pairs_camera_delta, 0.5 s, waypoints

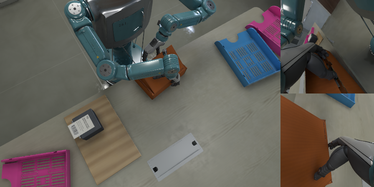R 131 -71 975, -47 22 85, 88 21 43, 96, tips 15 -13 123, 22 104 125, 4 106 125. L 66 -201 1024, 11 49 86, 84 -50 18, 64, tips 14 -7 125, 21 -86 126, 4 -86 126. Base. Camera 1744, 0 -33 -94

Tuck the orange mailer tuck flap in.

R: position x=-2 y=-2 z=+14 rotation rx=-0.7 ry=+14.8 rz=-2.8 grip=-6 thumb thumb_x=+1 thumb_y=+1 thumb_z=+0 index index_x=+1 index_y=-1 index_z=+1 middle middle_x=+0 middle_y=+0 middle_z=+0 | L: position x=-7 y=-14 z=-12 rotation rx=+0.9 ry=-1.0 rz=-1.5 grip=-1 thumb thumb_x=-3 thumb_y=-1 thumb_z=-1 index index_x=+0 index_y=+1 index_z=+0 middle middle_x=+0 middle_y=+0 middle_z=+0 | base forward=+0 left=+0 turn_left=+0.0
